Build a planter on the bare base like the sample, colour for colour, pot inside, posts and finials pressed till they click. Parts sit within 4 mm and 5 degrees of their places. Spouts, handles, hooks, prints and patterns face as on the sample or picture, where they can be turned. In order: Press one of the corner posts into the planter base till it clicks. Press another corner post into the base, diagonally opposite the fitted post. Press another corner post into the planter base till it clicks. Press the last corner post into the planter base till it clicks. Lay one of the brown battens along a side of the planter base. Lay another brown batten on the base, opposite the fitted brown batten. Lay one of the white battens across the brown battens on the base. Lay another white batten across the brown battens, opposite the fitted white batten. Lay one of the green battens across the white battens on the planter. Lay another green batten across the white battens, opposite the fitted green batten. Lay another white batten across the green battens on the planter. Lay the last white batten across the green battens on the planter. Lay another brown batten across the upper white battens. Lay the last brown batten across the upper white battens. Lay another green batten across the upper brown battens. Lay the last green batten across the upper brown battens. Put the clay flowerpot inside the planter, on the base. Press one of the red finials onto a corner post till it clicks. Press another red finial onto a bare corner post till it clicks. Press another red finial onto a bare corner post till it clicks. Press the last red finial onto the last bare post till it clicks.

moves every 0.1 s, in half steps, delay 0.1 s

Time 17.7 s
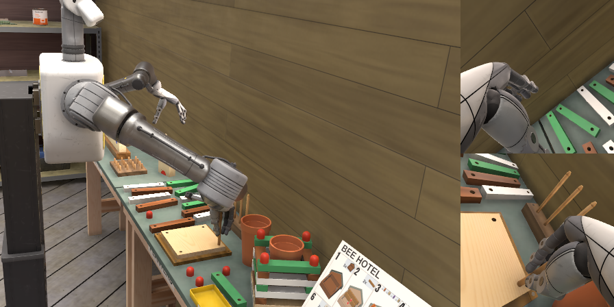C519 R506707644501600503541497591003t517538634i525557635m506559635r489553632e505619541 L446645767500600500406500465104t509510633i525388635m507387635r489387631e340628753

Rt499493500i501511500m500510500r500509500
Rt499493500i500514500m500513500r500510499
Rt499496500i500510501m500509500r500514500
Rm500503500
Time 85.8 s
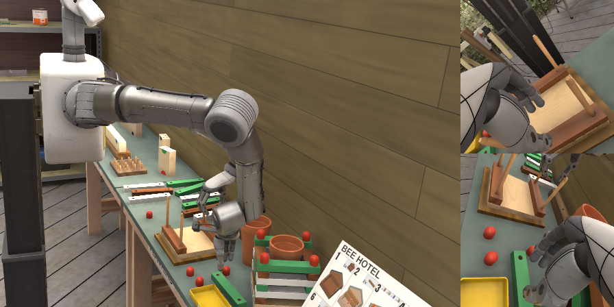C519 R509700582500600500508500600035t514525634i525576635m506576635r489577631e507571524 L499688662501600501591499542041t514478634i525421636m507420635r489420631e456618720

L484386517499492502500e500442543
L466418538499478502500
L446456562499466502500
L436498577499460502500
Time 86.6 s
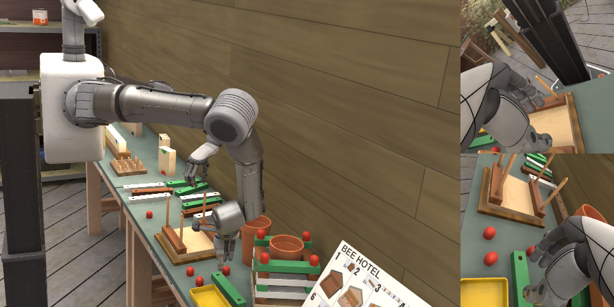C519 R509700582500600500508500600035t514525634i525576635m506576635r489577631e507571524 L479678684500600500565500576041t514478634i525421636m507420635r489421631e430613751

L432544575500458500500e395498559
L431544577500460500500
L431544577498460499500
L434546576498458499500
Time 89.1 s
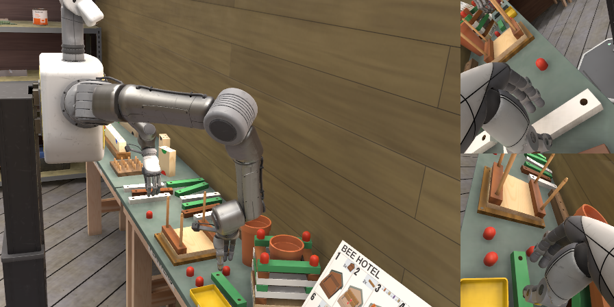C519 R509700583500600500508500600035t514525634i525576635m506576635r489577631e507571525 L429717743500600500459500591041t514478634i525421636m507420635r489421631e360605767

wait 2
L498514499
L498530499
L496536498
L498530499
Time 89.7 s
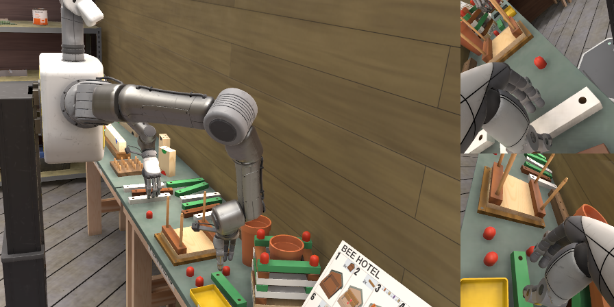C519 R509700583500600500508500600035t514525634i525576635m506576635r489577631e507571525 L429721743500600499459500591041t514478634i525421636m507420635r489421631e361609766

L498520499503500499500
L499508497
hold
L498498499
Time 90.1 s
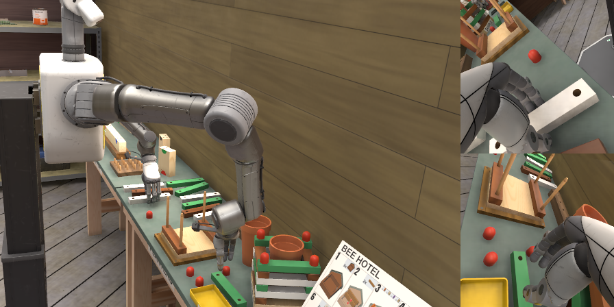C519 R509700583500600500508500600035t514525634i525576635m506576635r489577631e507571525 L429724743500600500459500591041t514478634i525421636m507420635r489421631e361611766

hold
Lt501496500i500505500m500504500r500503500
Lt501494500i500507500m500505500r500505500
Li499507500m500505500
Lt501495500i499507500m500505500r500505500
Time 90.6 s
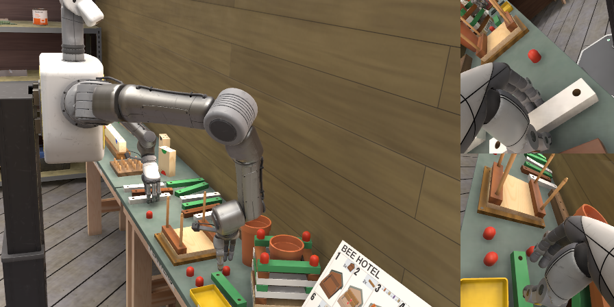C519 R509700583500600500508500600035t514525634i525576635m506576635r489577631e507571525 L429724743500600500459500591033t515474634i525426636m507424635r489424631e361611766

Lt500501500i500502500m500505500r500505500
Lt500501500m500505500
Lt501495499i500505499m500501500r500506500
Lt502484497i499510498m500501499r500506500
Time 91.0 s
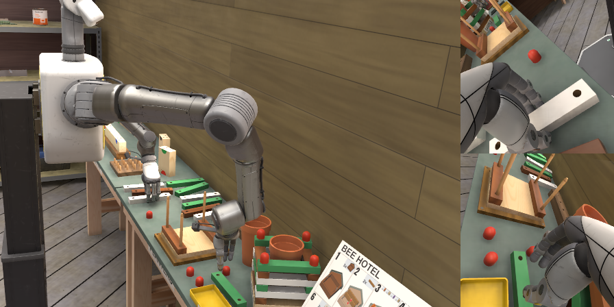C519 R509700583500600500508500600035t514525634i525576635m506576635r489577631e507571525 L429724743500600500459500591030t514475635i525428636m507429636r489429631e361611766

Lt502477494i498513496m500503498r500502499
Lt503475493i498513496m499505498r500503499
Lt503475493i499514496m499506498r500504499
Lt502476493r500503499
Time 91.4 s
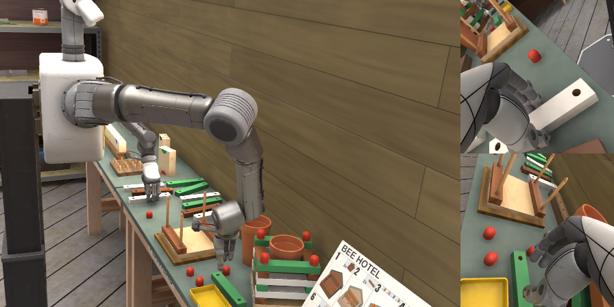C519 R509700583500600500508500600035t514525634i525576635m506576635r489577631e507571525 L429724743500600500459500591027t515473634i525430636m506429635r489430632e361611766

Lt502476493m500505498r500504499
Lt502476493
Lt502476493
L499484497t502476493
L500458496t502476493
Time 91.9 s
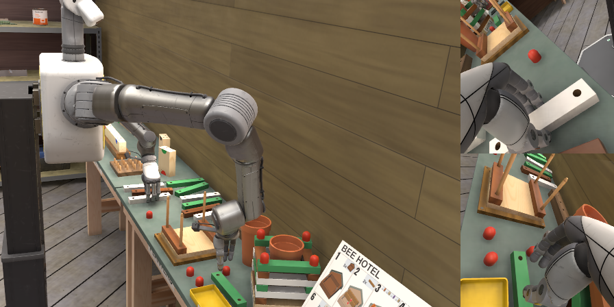C519 R509700583500600500508500600035t514525634i525576635m506576635r489577631e507571525 L429724743500600500459500591027t515473634i526430636m506429635r489430632e361610766

L508432486t502476493
L518416467t502476493e501440514
L531418442t502476493
L545434422t502476493
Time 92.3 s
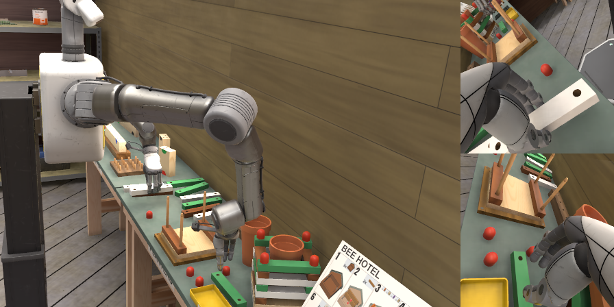C519 R509700583500600500508500600035t514525634i525576635m506576635r489577631e507571525 L433709737500600501459499591027t515473634i526430636m506429635r489430632e361600768

L550450411498498499500t502476493
L553456406t502476493
L553456406t502476493
L553454406t502476493m500504499
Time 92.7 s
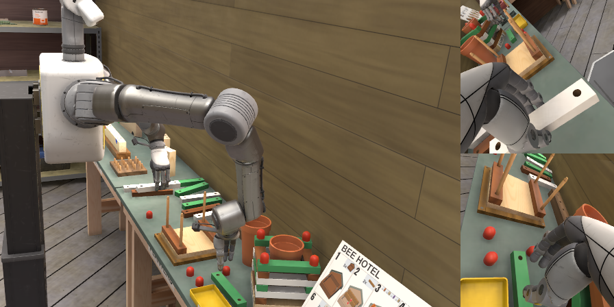C519 R509700583500600500508500600035t514525634i525576635m506576635r489577631e507571525 L444699718500600500458500591027t515473634i526430636m506429635r489430632e367602769

L550454407t502476493
L552456408500498500500t502476493
L552456408t502476493
L552456408t502476493
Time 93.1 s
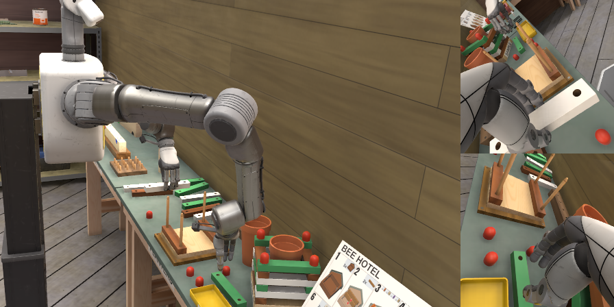C519 R509700582500600500508500600035t514525634i525576635m506576635r489577631e507571525 L455690700500600501457499590027t515473634i526430636m507429635r489430632e376611767

L552456408t502476493i497515495
L552456408t502476493r500505498
L552456408498498499500t502476493
L551456409t502476493
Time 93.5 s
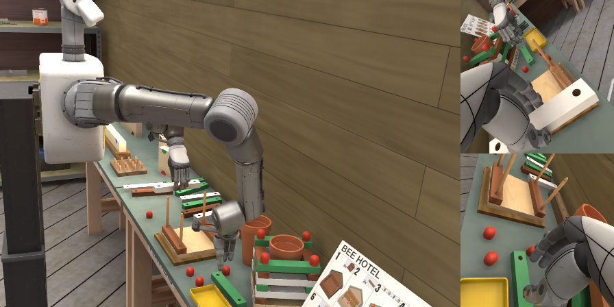C519 R509700582500600500508500600035t514525634i525576635m506576635r489577631e507571525 L466682681500600501457499590027t515473634i524430636m507429635r489430631e392622762

L543466421t502476493r500503499
L531484442t502476493
L518498467t502476493
L505502487t502476493
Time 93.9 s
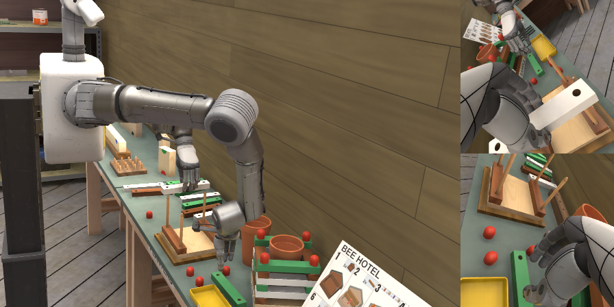C519 R509700582500600500508500600035t514525634i525576635m506576635r489577631e507571525 L473678668500600500456499590027t515473634i524430636m507429635r489430631e405628756

Lt502476493
Lt502476493
Lt502476493
Lt502476493
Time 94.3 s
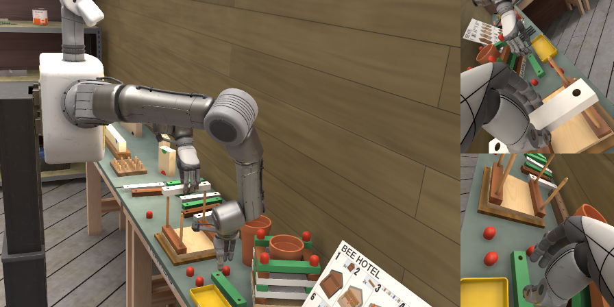C519 R509700582500600500508500600035t514525634i525576635m506576635r489577631e507571525 L474678668500600500456500590027t515473634i524430636m507429635r489430631e405628755

Lt502476493
L497500501t502476493
L496500503t502476493
Lt502476493
Lt502476493
Lt501476493
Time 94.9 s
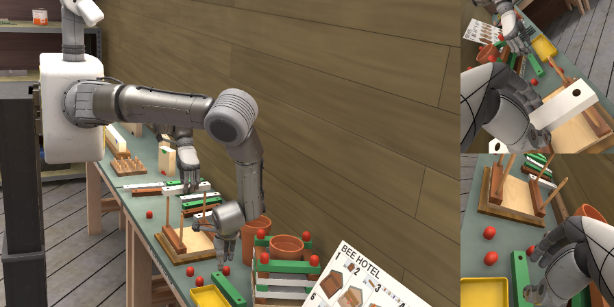C519 R509700582500600500508500600035t514525634i525576635m506576635r489577631e507571525 L473678668500600500456500590027t515473634i524430636m507429635r489430631e404628755

Lt501476493
L501502498500504500500t501476493i499514495
L502508496500506500500t501476493
L501514498t501476494
L498516499t501476493
L497520501t501476493
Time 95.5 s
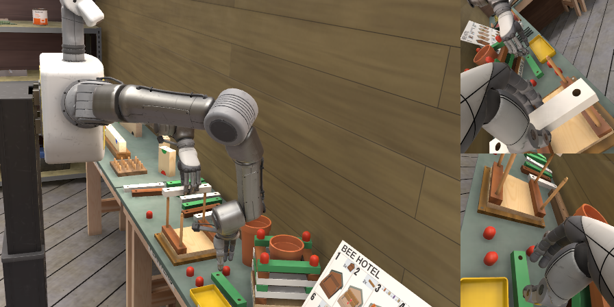C519 R509700582500600500508500600035t514525634i525576635m506576635r489577631e507571525 L474680668500600500459500591027t515473634i525430636m507429635r489430631e405629755

L497524501t501476493
L497540501t501476493
L497558501t501476493
L496568498t501476493
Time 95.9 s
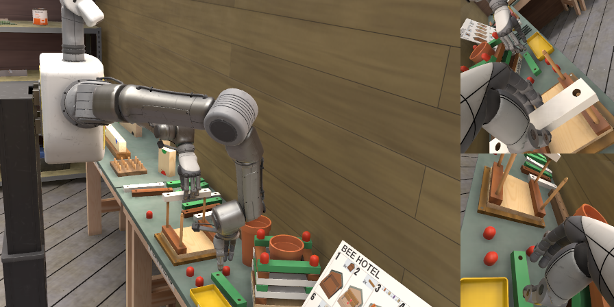C519 R509700582500600500508500600035t514525634i525576635m506576635r489577631e507571525 L474687668500600500459500591027t515473634i525430636m507429635r489430631e404633753

L498570499t501476493
L497570501t501476493
L497568501t501476493
L497560501t501476493
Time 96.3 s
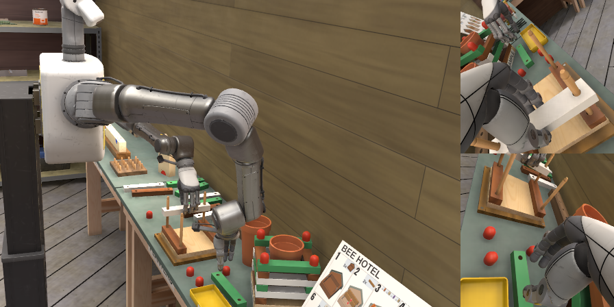C519 R509700582500600500508500600035t514525634i525576635m506576635r489577631e507571525 L474702668500600500459500591027t515473634i525430636m507429635r489430631e401639749

L498548499t501476493
L497530501t501476493
L497516501t500482495i499511497m500503499r500503499
Lt500494499i500504499m500501500r500501500
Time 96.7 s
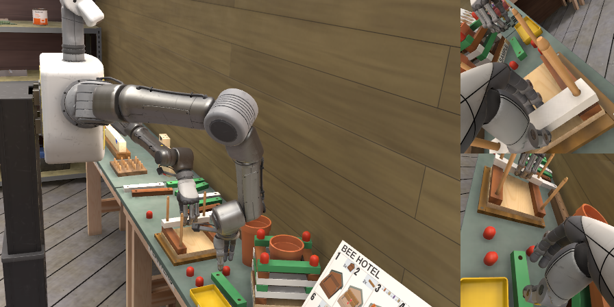C519 R509700582500600500508500600035t514525634i525576635m506576635r489577631e507571525 L474711668500600500459500591027t515473634i525430636m507429635r489430631e400642747

Lt500501500i500499500m500499500r500499500
hold
Li500499500m500499500r500499500
Lt500501500i500499500m500499500r500499500
Lt500503500i500497500m500497500r500497500
Lt499506500i500492500m500494500r500492500
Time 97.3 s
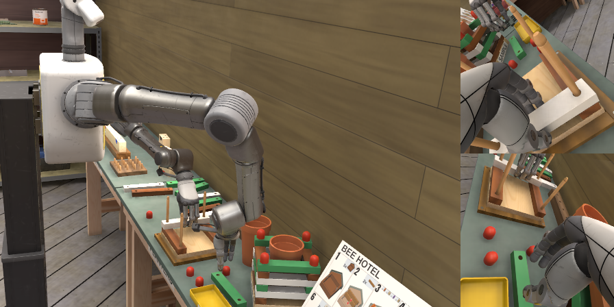C519 R509700582500600500508500600035t514525634i525576635m506576635r489577631e507571525 L474712668500600500459500591032t514475635i525427636m507428635r489428631e401642747

Lt499504500i500493500m500494500
Lt500501500
Li500499500
hold
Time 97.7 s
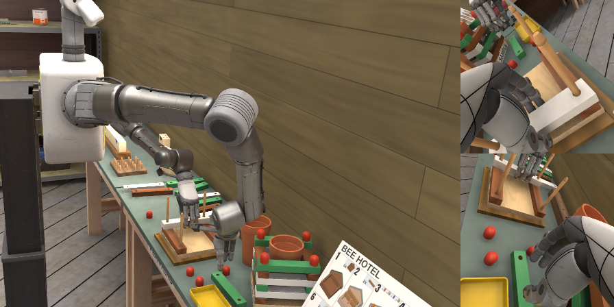C519 R509700582500600500508500600035t514525634i525576635m506576635r489577631e507571525 L474712668500600500459500591042t514478635i525420636m507421635r489420631e401642747

hold
Lt500499500
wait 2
L497470501t500497500i500503500m500501500r500502500
L494444506t501493499i499505499m500502500
L487432532t500498500i500503500
L476444562500496500500
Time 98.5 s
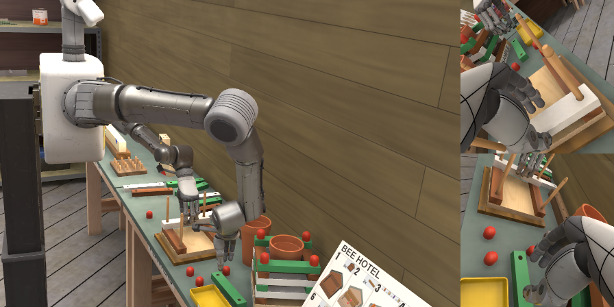C519 R509700582500600500508500600035t514525634i525576635m506576635r489577631e507571525 L474705669500600500459500591035t515474634i525424635m507422635r489422631e400638751

L467474591i500499500
L462506604499494502500t500501500
L470524611499492502500
L487530609502492501500
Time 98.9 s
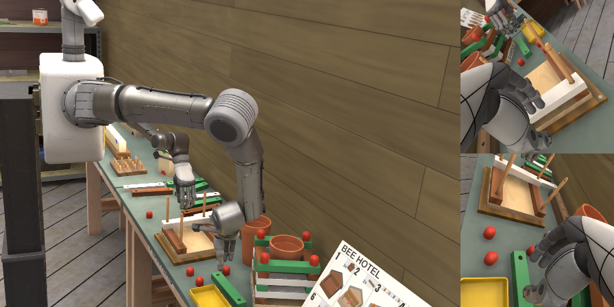C519 R509700582500600500508500600035t514525634i525576635m506576635r489577631e507571525 L467701687500600500456500590036t514475634i525423635m507423635r489422631e388626760

L519532599502492501500
L554532586500492500500
L584530564500492500500
L600526543500492500500
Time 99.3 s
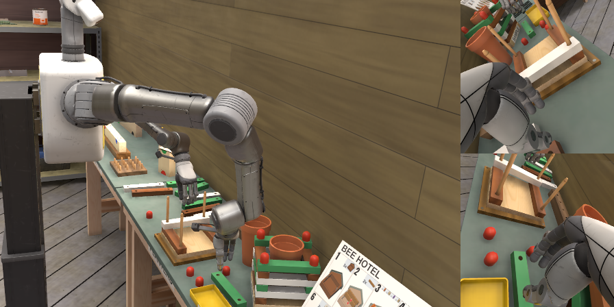C519 R509700582500600500508500600035t514525634i525576635m506576635r489577631e507571525 L473708707500600500451500587036t514475634i525423635m507423635r489422631e392622761

L607524526503494499500
L603522519503494499500
L581524514
L552524510501496498500
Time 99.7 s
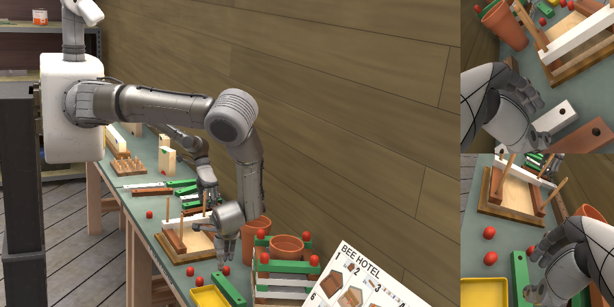C519 R509700582500600500508500600035t514525634i525576635m506576635r489577631e507571525 L495713713499600500447500585036t514475634i525423635m507423635r489422631e408628755

L523518503
hold
hold
hold
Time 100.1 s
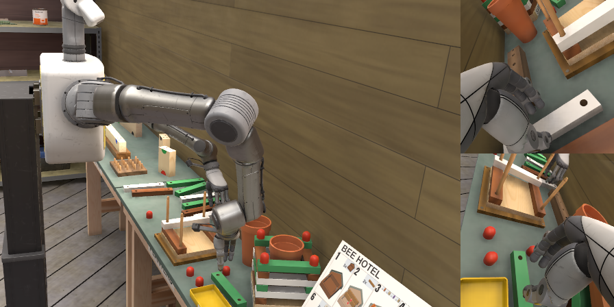C519 R509700582500600500508500600035t514525634i525576635m506576635r489577631e507571524 L500716714500600500446500584036t514475634i525423635m507423635r489422631e410629752

L497516501
L498530499
L501528494
L503514490
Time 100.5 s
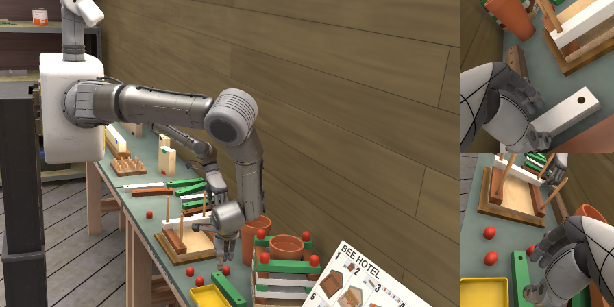C519 R509700582500600500508500600035t514525634i525576635m506576635r489577631e507571525 L500720713500600500446500584036t514475634i525423635m507423635r489422631e411632750

L503512490
L501516494
L499514497
L498506499
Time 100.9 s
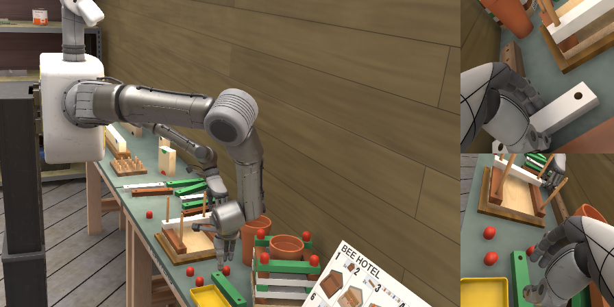C519 R509700582500600500508500600035t514525634i525576635m506576635r489577631e507571525 L501724712500600500446500584037t514476634i525423635m507423635r489422631e413634749

hold
hold
L498498499t501496500i500503500m500504500r500504500
Lt501494500i500505500m500505500r500505500
Li500505500m500505500r500505500
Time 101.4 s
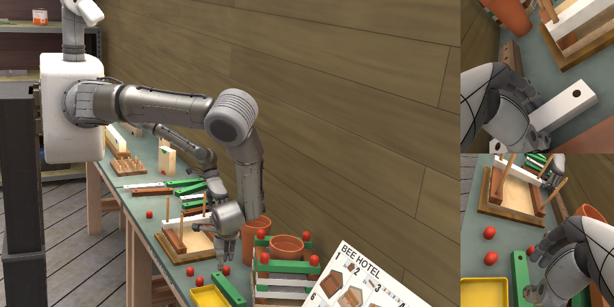C519 R509700582500600500508500600035t514525634i525576635m506576635r489577631e507571525 L501724712500600500446500584033t515474634i525425635m507425635r489424631e413634748

Lt500499500i500505500m500505500r500505500
Lt500494498i500503499m500502499r500505500
Lt501485496i499506498m500503498
Lt502476493i499509497m500504498r500503499
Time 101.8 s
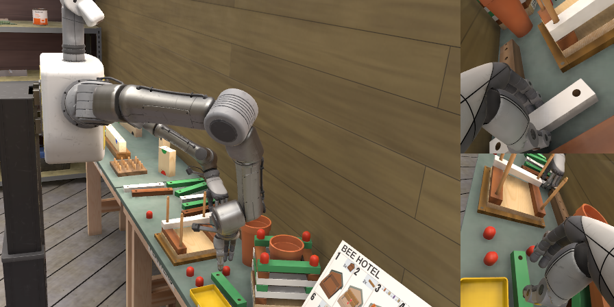C519 R509700582500600500508500600035t514525634i525576635m506576635r489577631e507571525 L501724712500600500446500584029t515473634i525428635m507428635r489429632e413634748

Lt502476493i499510497r500504499
Lt502478493i499511497m500506498
Lt502478494
Lt502478494
Lt502478494
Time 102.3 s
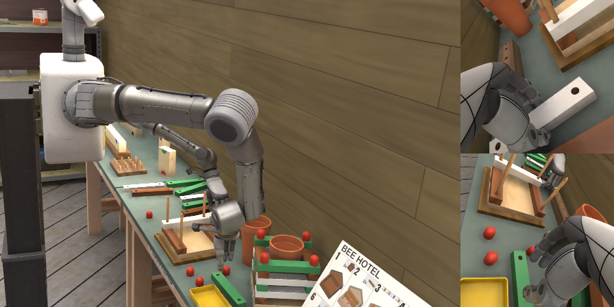C519 R509700582500600500508500600035t514525634i525576635m506576635r489577631e507571525 L501724712500600500446500584027t515471634i525428635m507428635r489429632e413634748

Lt502478494
L498484499t502478494
L498456499t502478493
L497422501t502478493r500505498e497456530
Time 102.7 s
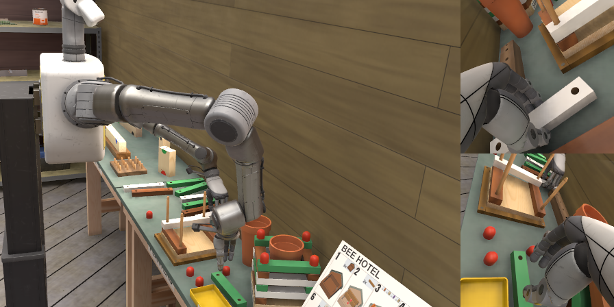C519 R509700582500600500508500600035t514525634i525576635m506576635r489577631e507571525 L501721712500600500446500584027t515471634i525428635m507428635r489429632e412632750

L497396501t502478493
L498382499t502479494
L498378499t502479494r500504499
L496380495t502479493
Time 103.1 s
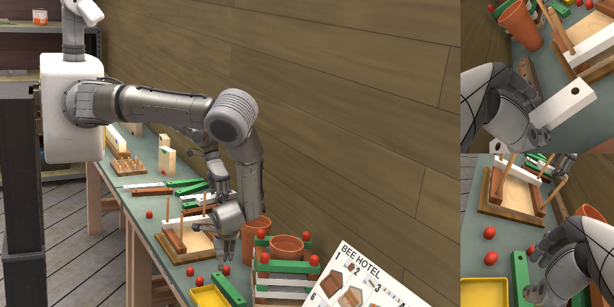C519 R509700582500600500508500600035t514525634i525576635m506576635r489577631e507571525 L501699712500600501446500584027t515471634i525428635m507428635r489429632e409620758

L495380488t502478493
L493392467499502502500t501479493
L490412435499504502500t501479494m499506498
L484442407500504500500t501479494e525486495
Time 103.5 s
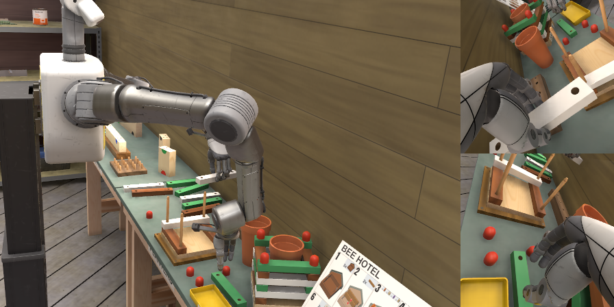C519 R509700582500600500508500600035t514525634i525576635m506576635r489577631e507571525 L500677705500600500447500585027t515471634i525428635m507428635r489429632e409611762

L479472391500506500500t501479494
L480492385t501479494
L481500380497506501500t501479494
L480502382497506501500t501479494
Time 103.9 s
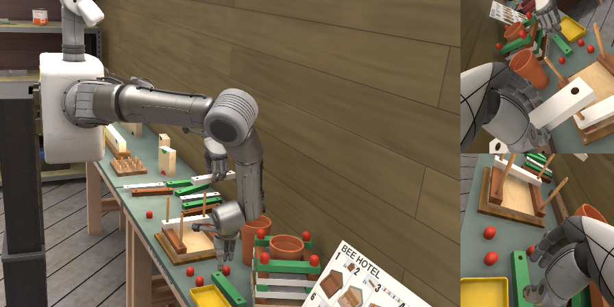C519 R509700582500600500508500600035t514525634i525576635m506576635r489577631e507571525 L496674682500600501449500586027t515471634i525428635m506428635r489429632e416615757

L478502381500506500500t501479494
L478502381500506500500t501479494
L478502381498506499500t501479494
L479502384498506499500t501479494
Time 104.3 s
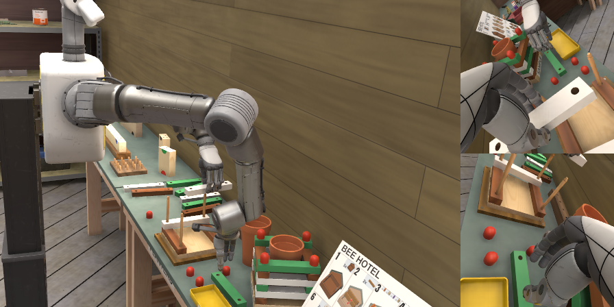C519 R509700582500600500508500600035t514525634i525576635m506576635r489577631e507571525 L492675658500600500453499588027t515471634i525428635m506428635r489429632e426624747

L478502386498506499500t501479494
L482506399498506499500t501479494
L486516429t501479494
L490516460500502500500t501479494
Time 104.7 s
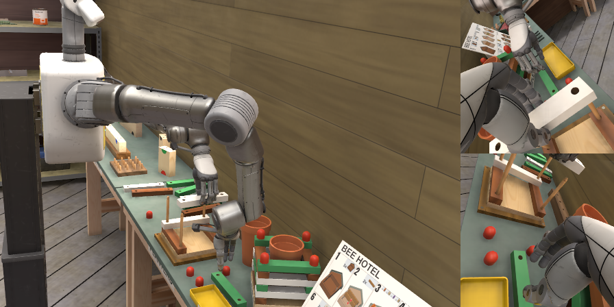C519 R509700582500600500508500600035t514525634i525576635m506576635r489577631e507571525 L489677638500600500456500590027t515471634i525428635m506428635r489429632e434633735

L494508485t501479494
L496500498t501479494
Lt500479494
Lt500479494
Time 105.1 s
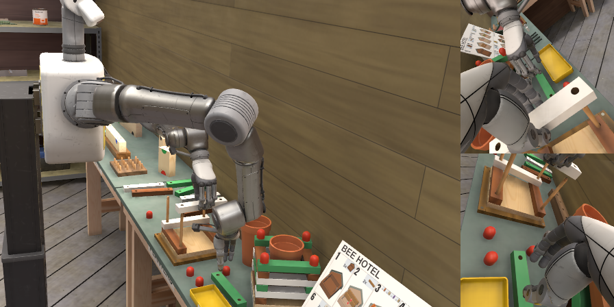C519 R509700582500600500508500600035t514525634i525576635m506576635r489577631e507571525 L489678636500600500457500590027t515471634i525428635m506428635r489429632e434634734

L497500501499502497500t500479494
L499502502499506497500t500479494
L500506504500508500500t500479494m500505498
L500510504500506500500t500479494
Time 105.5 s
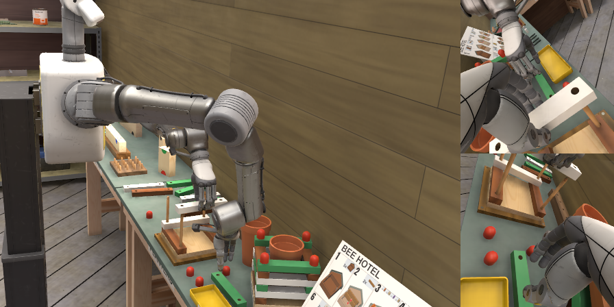C519 R509700582500600500508500600035t514525634i525576635m506576635r489577631e507571525 L489679636500600500460500592027t515471634i525428635m506428635r489429632e434633734

L499514502t500479494
L497518501t500479494r500505498
L496526500t500479494
L496540500t500479494
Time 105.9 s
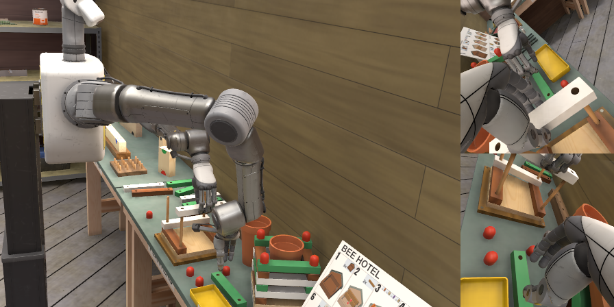C519 R509700582500600500508500600035t514525634i525576635m506576635r489577631e507571525 L489683636500600500461500592027t515471634i525428635m506428635r489429631e433635733

L497556501t500479494r500503499
L499568502t500479494
L496576503t500479494
L496576503t500479494
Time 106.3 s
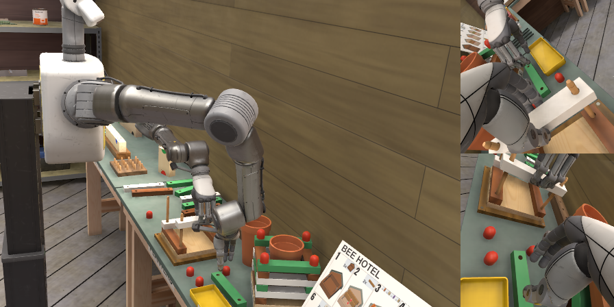C519 R509700582500600500508500600035t514525634i525576635m506576635r489577631e507571525 L489697636500600500461500592027t515471634i525428635m506428635r489429631e430641731

L497572501t500479494
L497564501t500479494m500505499
L497546501t499479494
L497526501t499479494
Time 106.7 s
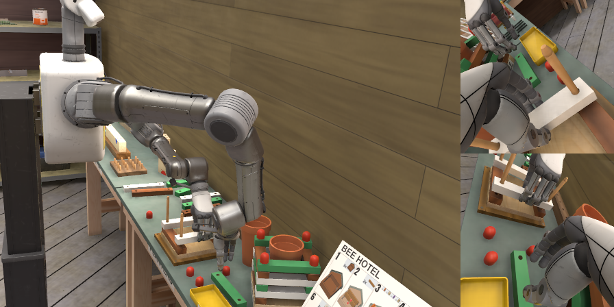C519 R509700582500600500508500600035t514525634i525576635m506576635r489577631e507571525 L489710636500600500461500592027t515471634i525428635m506428635r489429631e427646727

L497510501t500489497i500506498m500503499r500502499
L497502501t500499500i500501500m500500499r500501500
Lt500501500i500499500m500499500r500499500
L497498501500502500500m500499500
Lt500500499i500499500m500499500r500498500
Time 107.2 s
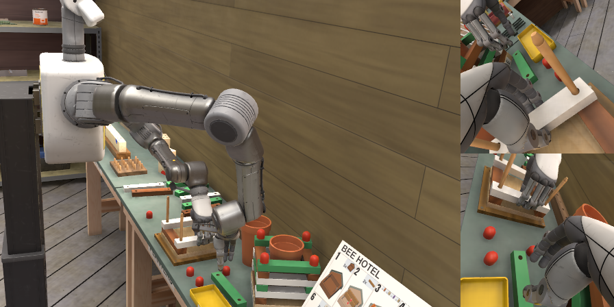C519 R509700582500600500508500600035t514525634i525576635m506576635r489577631e507571525 L489711636500600500461500592030t515473634i525427635m506427635r489428631e427647727

Lt500501500i500499500m500498500
Lt499505500i500495500m500495500r500495500
Lt499506500i500494500m500495500r500494500
Lt499504500i500496500
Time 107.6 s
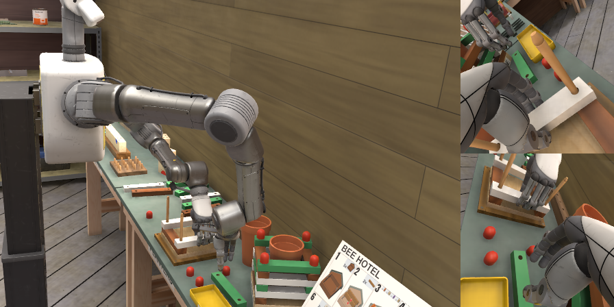C519 R509700582500600500508500600035t514525634i525576635m506576635r489577631e507571525 L489711636500600500462500592037t514476634i525423635m507423635r489424631e427647727

Lt500501500i500499500r500497500
hold
Lt500499500
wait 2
R494506519505496496500 L496470503
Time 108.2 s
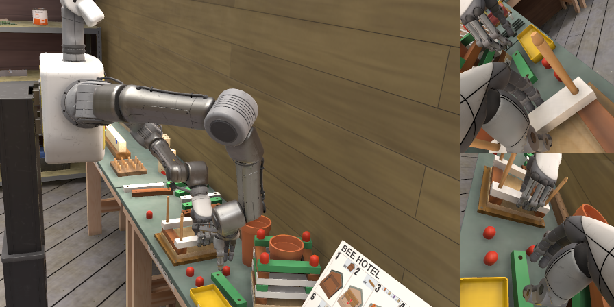C519 R509700582500600500508500600035t514525634i525576635m506576635r489577631e507571525 L489711636500600500462500592041t514478634i525421635m507421635r489420631e427647727

R490514540509492491500 L494442506500498500500
R487524559515488485500 L479426527500494500500
R487530570518486483500 L457432550500488500500
R486532577521486482500 L439458574500482500500
